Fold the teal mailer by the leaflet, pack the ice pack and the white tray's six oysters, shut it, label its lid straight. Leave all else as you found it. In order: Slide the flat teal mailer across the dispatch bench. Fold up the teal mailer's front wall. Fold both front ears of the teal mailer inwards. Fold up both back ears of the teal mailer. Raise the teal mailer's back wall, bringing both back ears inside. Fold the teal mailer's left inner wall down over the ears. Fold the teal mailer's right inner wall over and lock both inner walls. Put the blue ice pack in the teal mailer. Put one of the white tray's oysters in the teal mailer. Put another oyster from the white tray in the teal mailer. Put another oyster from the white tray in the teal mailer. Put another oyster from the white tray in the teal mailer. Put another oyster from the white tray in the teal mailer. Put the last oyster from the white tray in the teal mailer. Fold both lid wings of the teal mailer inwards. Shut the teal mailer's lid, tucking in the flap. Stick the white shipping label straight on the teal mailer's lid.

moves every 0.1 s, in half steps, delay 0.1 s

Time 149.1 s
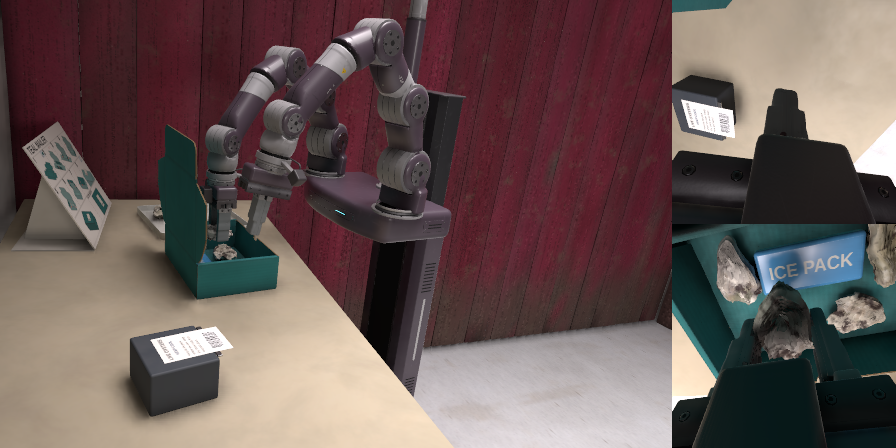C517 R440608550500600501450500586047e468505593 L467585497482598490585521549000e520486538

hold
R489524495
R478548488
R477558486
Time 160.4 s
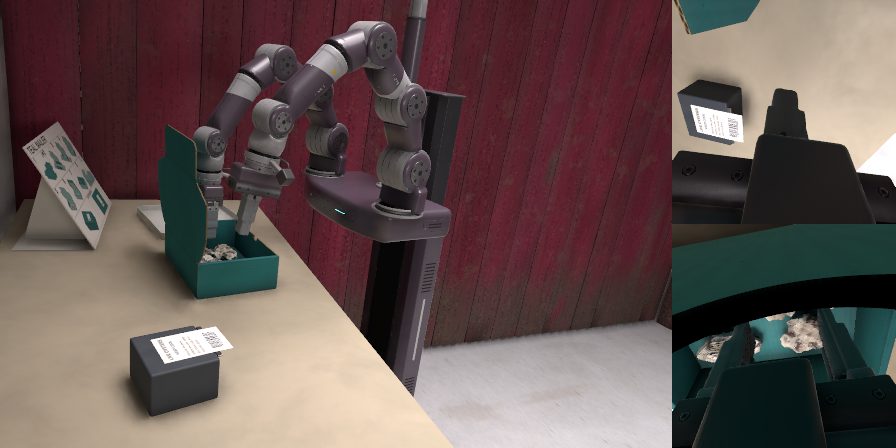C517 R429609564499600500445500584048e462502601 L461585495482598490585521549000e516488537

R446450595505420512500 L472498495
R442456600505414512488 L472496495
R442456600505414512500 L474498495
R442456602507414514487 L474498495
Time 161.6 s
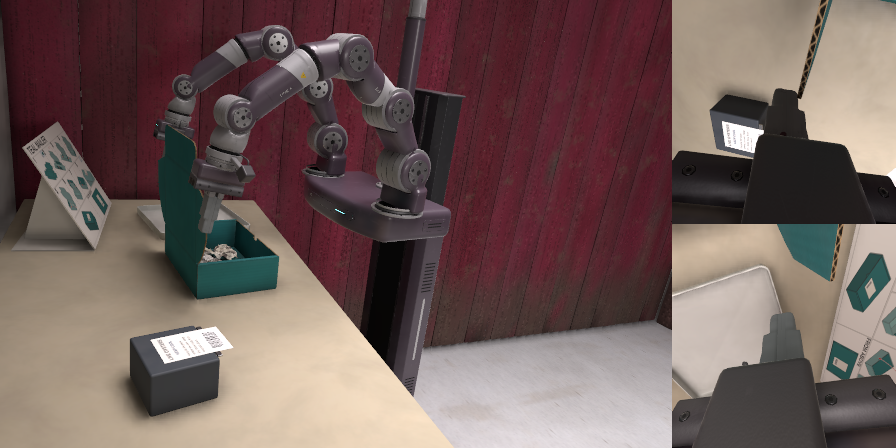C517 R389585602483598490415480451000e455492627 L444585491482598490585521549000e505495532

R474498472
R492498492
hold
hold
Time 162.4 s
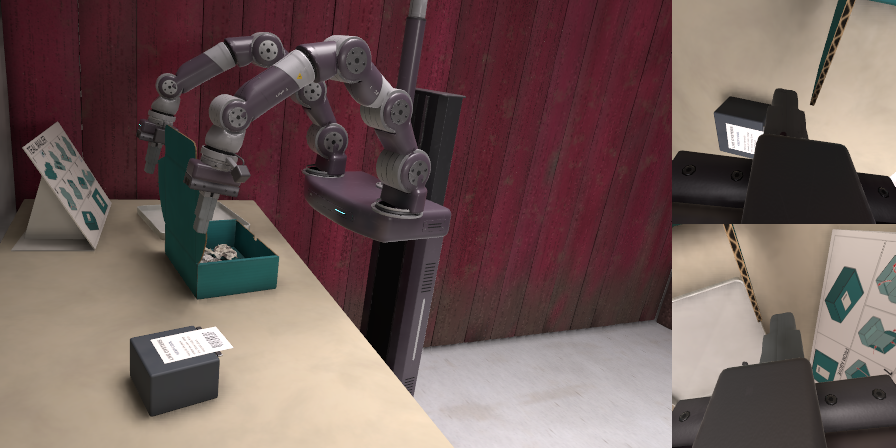C517 R382585595482598490415479451000e451497624 L442585491482598490585521549000e504496532

L501500502
hold
hold
hold
R508498492 L497496510498500499500
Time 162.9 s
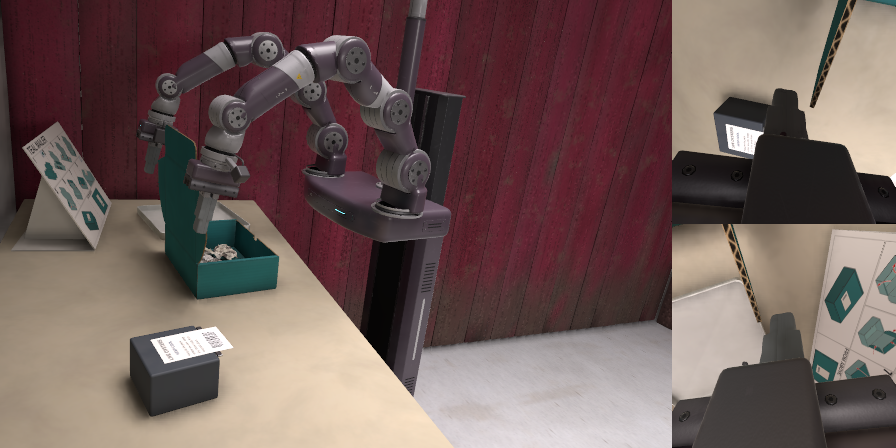C517 R382585595482598490415479451000e451497623 L442585491482598490585521549000e504496532

R517498484 L494494521
R522498489 L502496523
R523496498 L511498520
R524496502 L516496519
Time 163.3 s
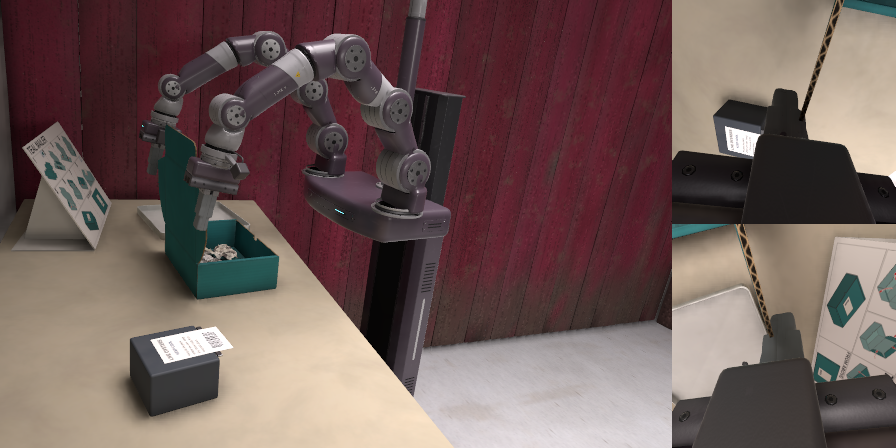C517 R385585593482598490415479451000e452496623 L442585495482598489585521549000e504495534

R526498505 L516496519
R525498507 L517498521
R531498506 L520498524
R538498506498498499500 L523498529502500501500
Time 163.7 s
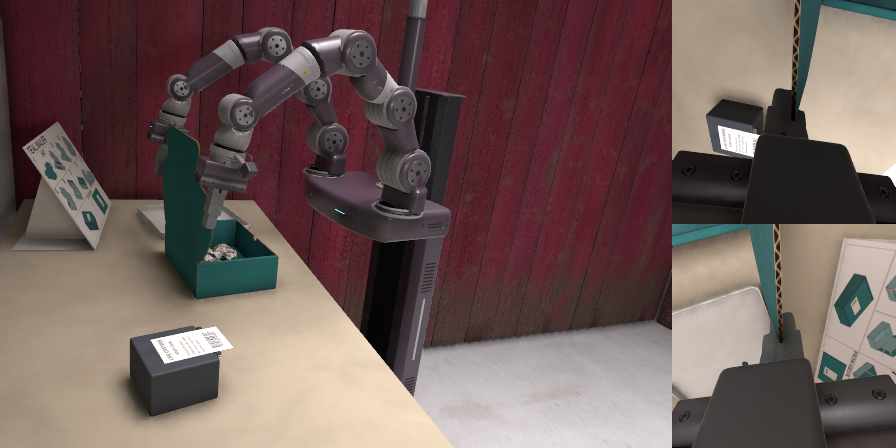C517 R390584594482598490415479451000e456493624 L445585498482598489585521549000e507493536

R541498503497498497500 L524498533504500501500
R544498499493498496500 L525498538507500504500
R549498496489498493500 L522498543511502507500
R551500489486496490500 L514498549514504508500
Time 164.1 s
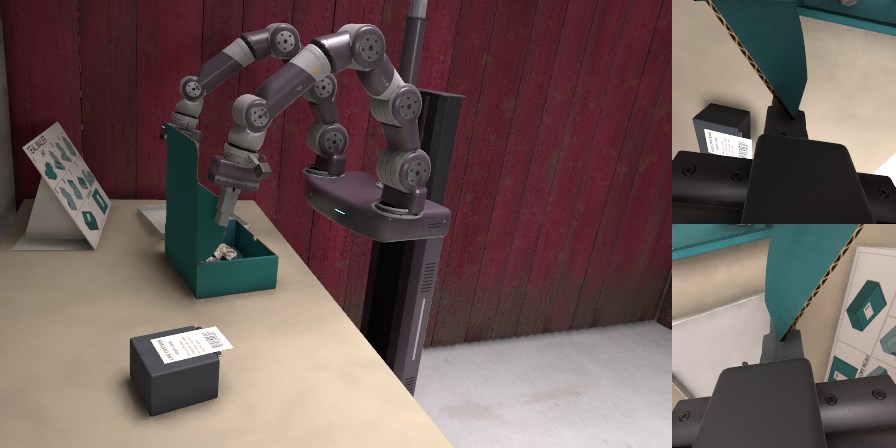C517 R399584595484598486416479451000e461490626 L450585505480598493584521549000e511490539

R547500479482496489500 L506498549518504509500
R529498485488498493500 L502498532513504506500
R505498495 L500500506
R476498512507502504500 L499498473493498496500
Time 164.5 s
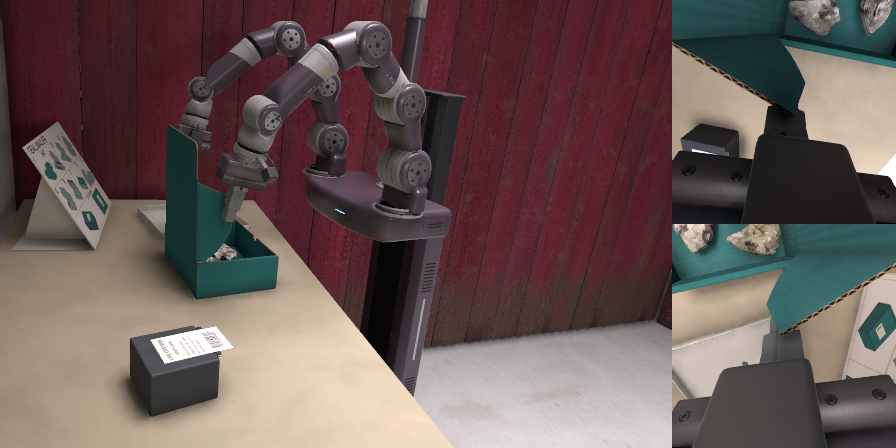C517 R406585592489597477415479451000e464488628 L451585513475597502585521549000e514488541

R448498523516504509500 L497498443484496491500
R429498518518504511500 L480498428482494489500
R420496504514504510510 L463498428486496492510
R424496482509502506508 L447496444491498495508
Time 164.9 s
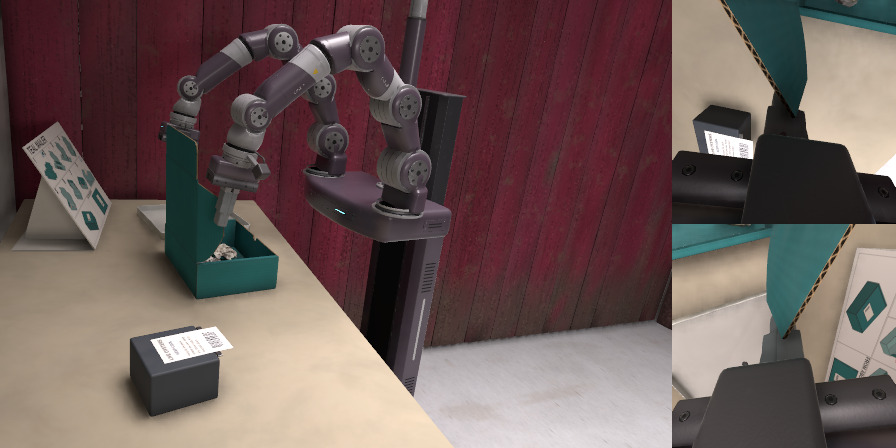C517 R394584595484598487416479451000e459490626 L448585501481598492585520549000e510490538

R439494465503500503528 L439494465496498499532
R466494456494500498500 L444494493503500505500
R487494455489498495540 L456492511510504509540
R499494473491498495528 L476494512509502506528
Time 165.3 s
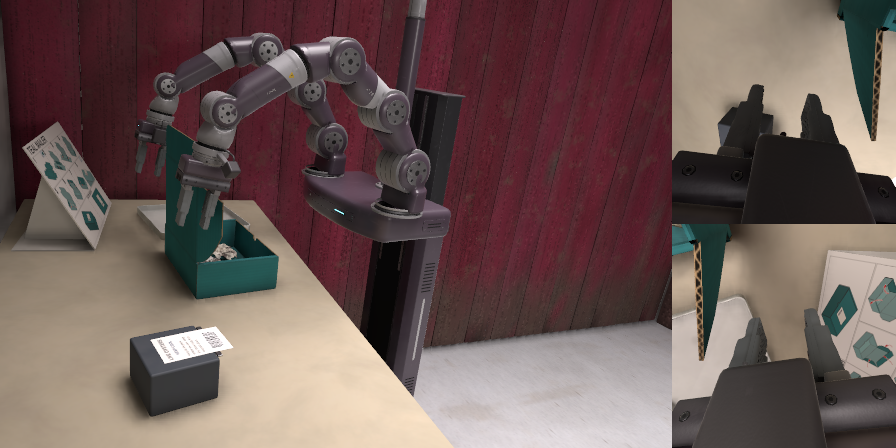C517 R383584587484598487415480451052e451497621 L436584496481598493585520549052e502497534

hold
L501498502499500502500
hold
hold
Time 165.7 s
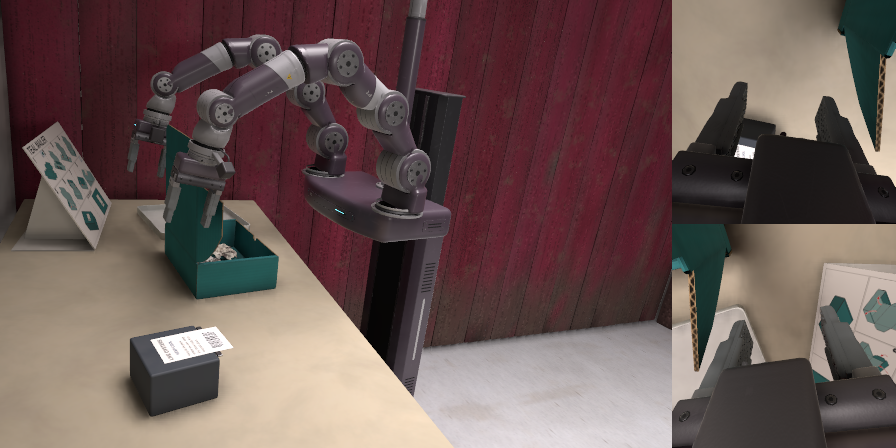C517 R383583585486598484415480451066e450499620 L434584497479598495585521549066e500498533

hold
R525500500491498495500 L514498518507502504500
R548502500482496491500 L525500540514504508500
R559500495473492486500 L525500554523506514500
R561502487467490485500 L517500560534508521500
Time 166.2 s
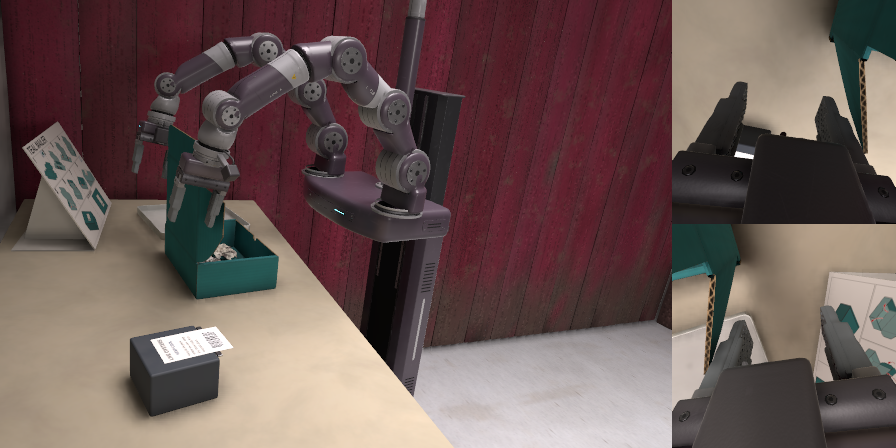C517 R388584585489597477415479451066e452496622 L436584501476597501585521549066e503496534

R555504471457488484500 L499502560538512529500
R549504457450488485496 L486502560538512535497
R545504462456492488500 L488504559534508534500
R544508476465498493480 L496508553525502530481
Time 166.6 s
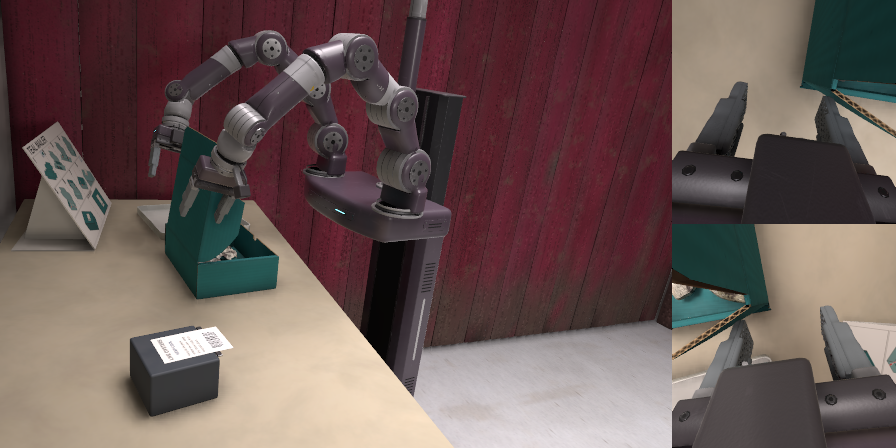C517 R400585579503586449417473451062e452496627 L437584513458587527584526548063e508495532

R542508499477502500500 L515506537511498522500
R544510514488500507477 L533506525500498515478
R543512518495498511500 L540510521495502511500
R540518519496496514491 L538514521493504512490
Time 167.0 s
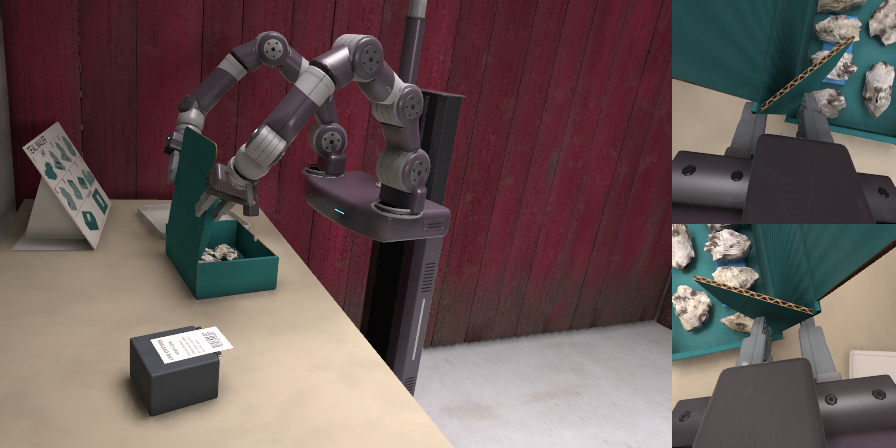C517 R408586578503575434417465456022e455495630 L439586522445575535579535550024e511495533

R537520518495494511500 L532516519491504512490
R531518515495496509500e522512512 L527514515493504511492e507500506
R524514511498496508496 L520512511496502507493
R515508506e508506502 L511506507e517516513
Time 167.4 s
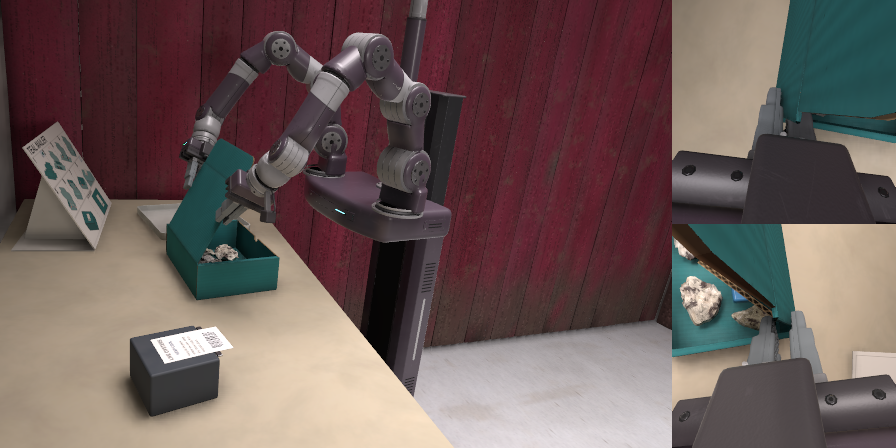C517 R415590582498572431422455456015e460495633 L446590526439572533577544546008e516494535

L505504503
R504502499501500498500
hold
hold
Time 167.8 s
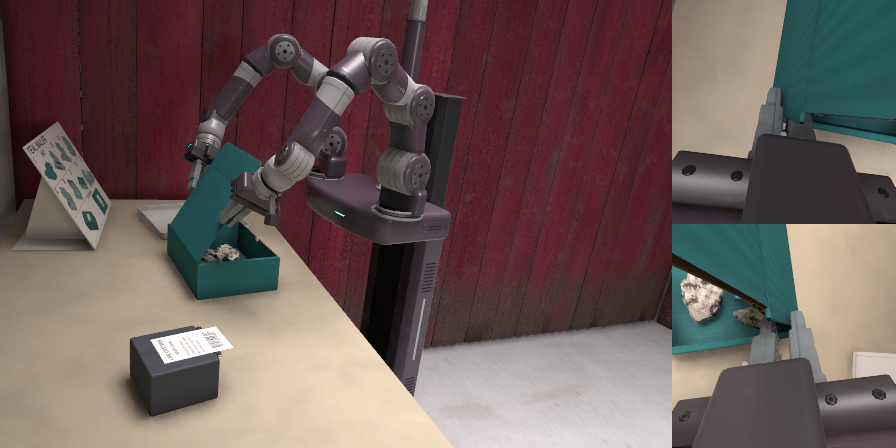C517 R417591583497572431423454455014e462496634 L448590527438571532576546545008e518496537

hold
hold
hold
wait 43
R506502516501502498500e512508509 Le496498499
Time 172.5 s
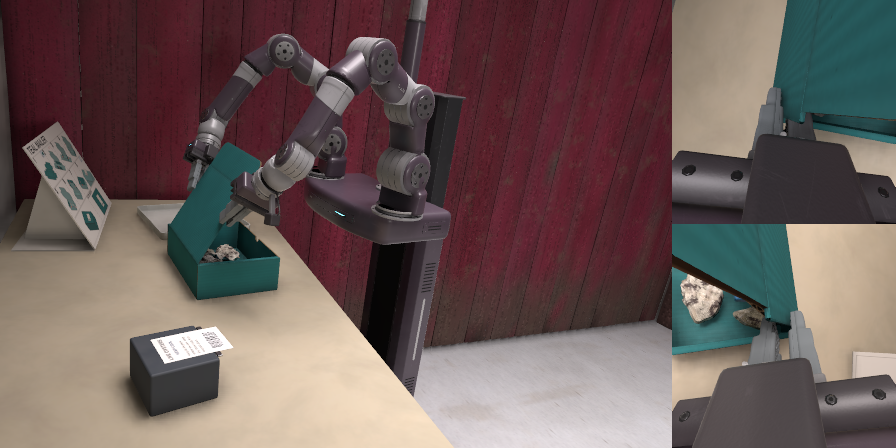C517 R417591583497572431423454455014e462496634 L448590527438571532576546545008e518496537

R507502537502504499530
R491496558513508499500
R475480564523510500533
R477444531529510501500
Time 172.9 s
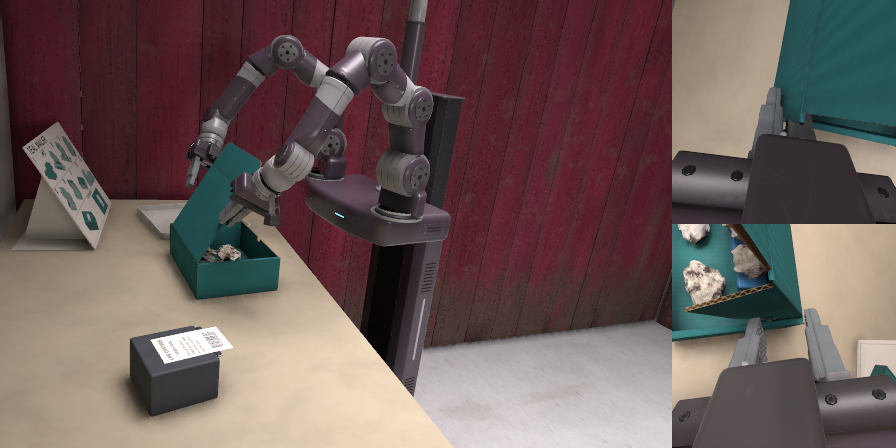C517 R417591588496573432422455457038e464496637 L447590527438571532576546545008e518495537

R488406493529510506507
R498388470531512508500
R507390458529512508505
R522412442527512507500
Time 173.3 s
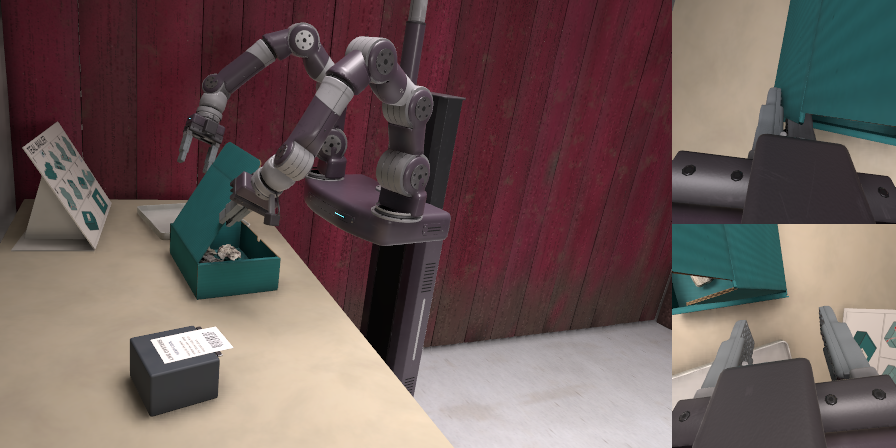C517 R413574591488586451419463454063e476486636 L447590527438572532576546545008e518495537

R541434426525510509505
R556458416522510510500
R566476410520510511503
R568488415518508511500
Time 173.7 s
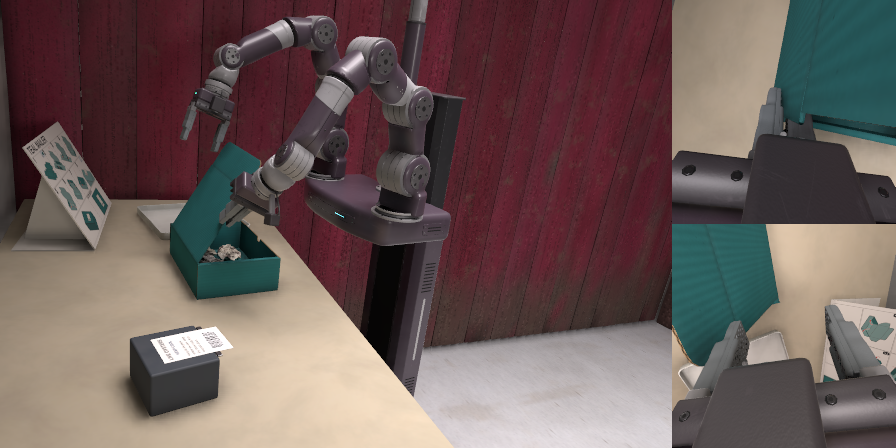C517 R421559576478593470418466454073e486482632 L447590527438572532576546545007e518495537

R569494429516508509504
R562514469509506505500
R552534506
R544552522501500498500
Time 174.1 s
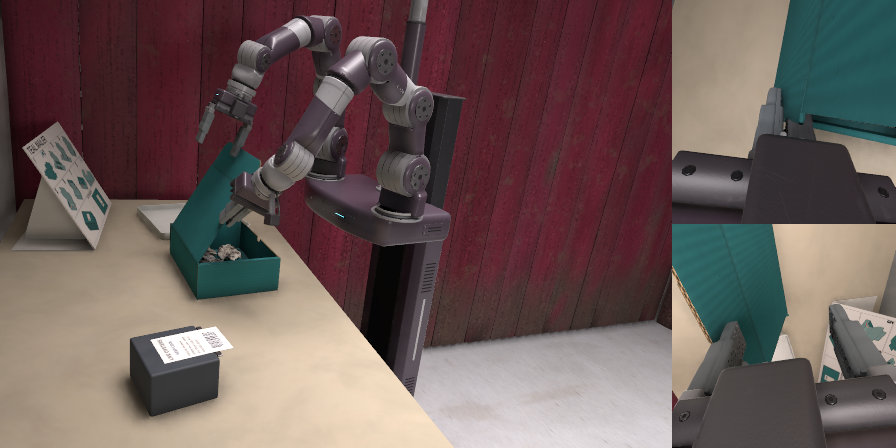C517 R435558561469594483418465454080e489482626 L448590527438572532576546545008e518495537

R532562521
R517572513 L499494502501500498495
R501574504 L499494502501500498495
R490572497504500493500
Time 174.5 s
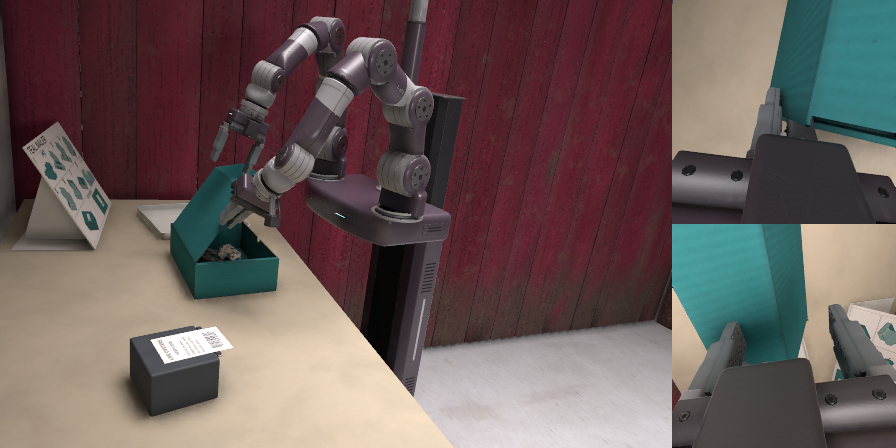C517 R441570564469594483418465454080e490483627 L448591527438572532577546545009e518496537

R483568495507500488486
R477558492507500488500
R476542489505500491470
R485526496502500494500
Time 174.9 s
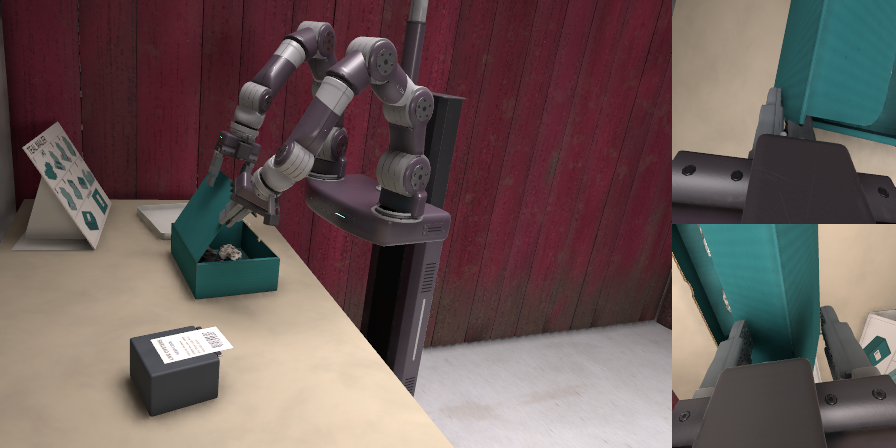C517 R438583563476596488416473453066e483487617 L447590527438572531576547544007e518495537

hold
hold
R501500502
R509494506500500500500
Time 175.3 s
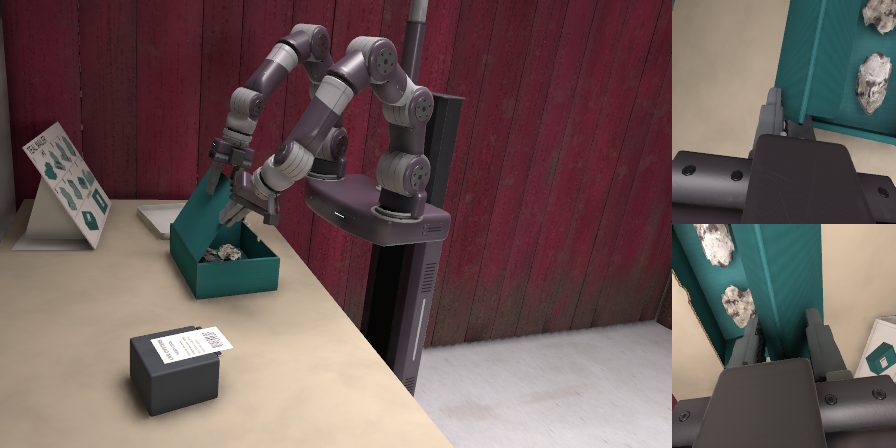C517 R437586562479597488415476453040e481489615 L447590527438572531576547545007e518495537

R517486513501500498511
R523478516
R523476514501500498510
R512486507
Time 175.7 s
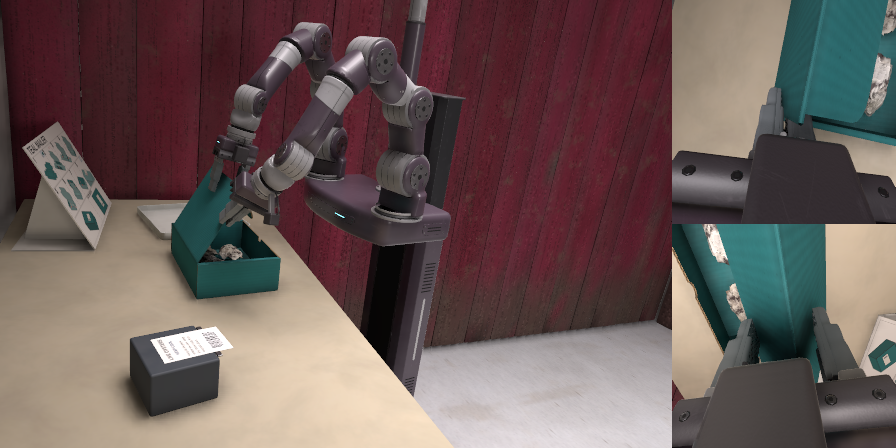C517 R440583564480597489415477453052e483487617 L447590527438572532577546545007e518495537

hold
hold
L513502499501504498500
L522504494501506498525
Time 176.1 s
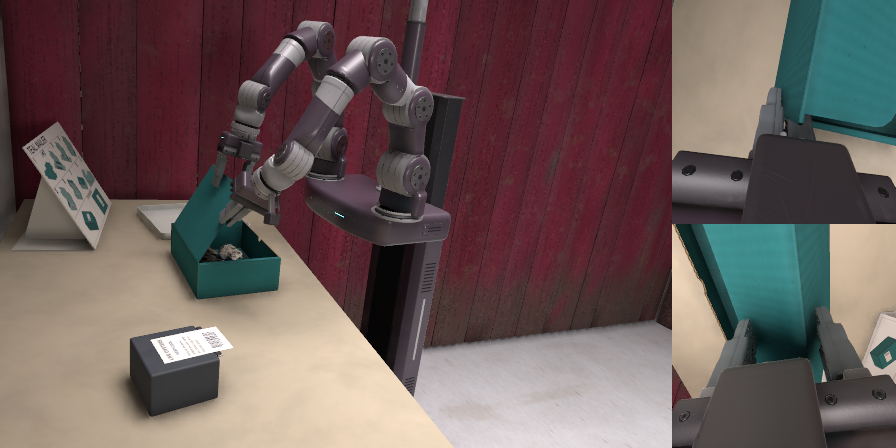C517 R441582564480597489415477453057e484486619 L447590527438572532577546545007e518495537

L531504475499502496500
L538502458499498489540
L534496443500482484518
R503500503 L526492433502464476504
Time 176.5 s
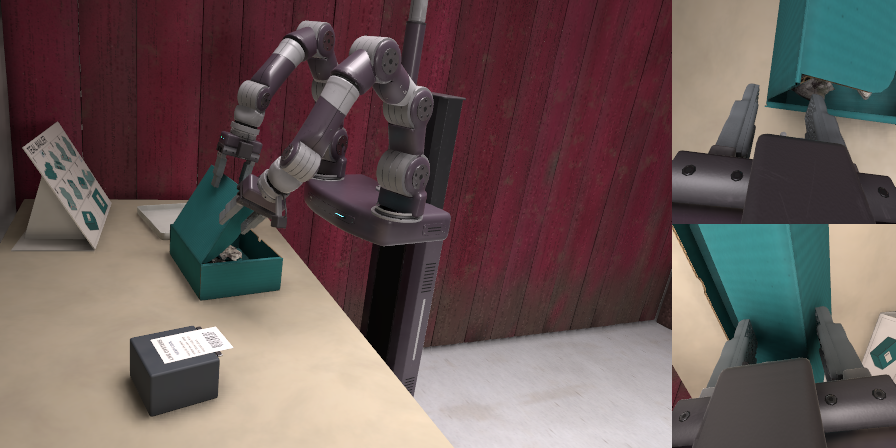C517 R441582564480597489415477453057e484486619 L453591522441574532579544543049e520495535

R512508507499500502500 L508492446512440470500
R522518510497502503500 L488492466523420469487
R526524511497504503500 L481492476527412470500
R524528513497504503504 L481492478527410470476
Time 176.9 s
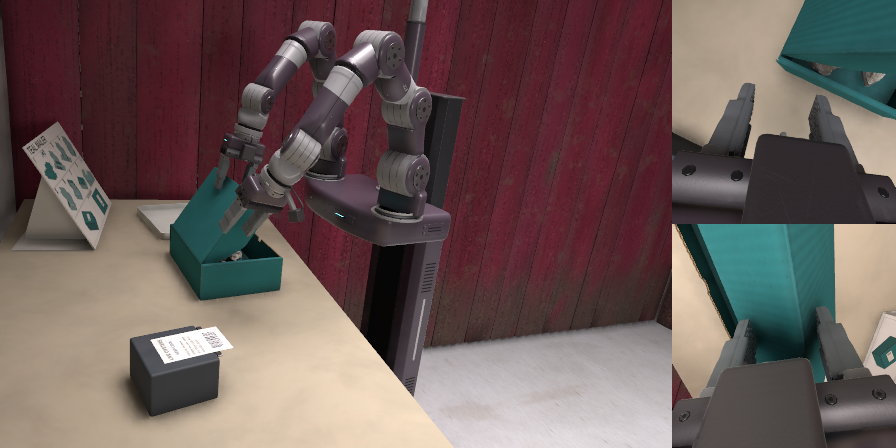C517 R443584565479597488415476453057e485486620 L455590510448584516560523576051e521491535

R522530510 L480492480529410470500
R518532509499500504504 L478494482529410470488
R514534508497500503500 L477496486529410470500
R512534507497500503503 L471500494529416470491
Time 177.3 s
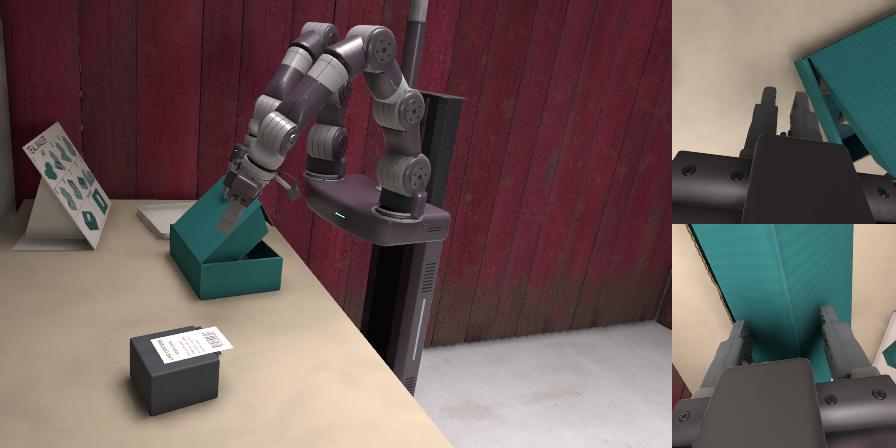C517 R448590567475596488415472455065e487487619 L451588505462592503500496600015e515490536

R512536507497500503500 L451514522525440476500
R511534507497500503505 L431530550523470485495
R507522506 L421538564519490493500
L420540568516500496500
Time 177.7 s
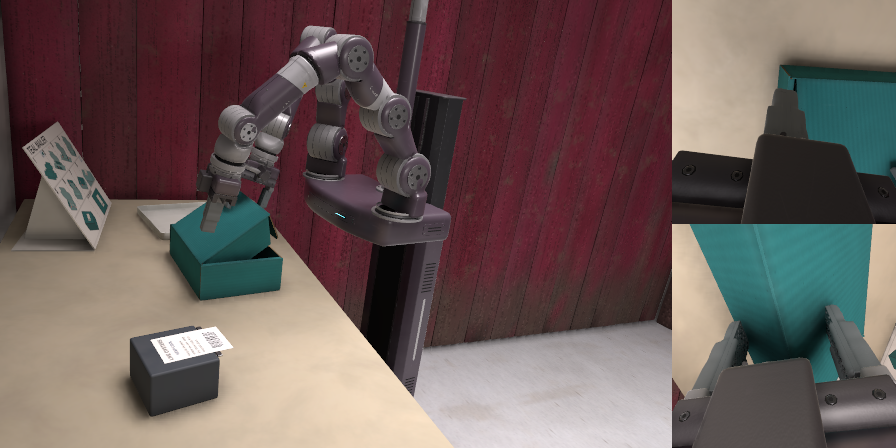C517 R450597569472595485416469456074e487490618 L440592509477597508456483588000e503497535

R502500501501500498497 L422540568515504498500
R500500500 L427540565515504500500
L444550553513502497500
L462560540511502497500
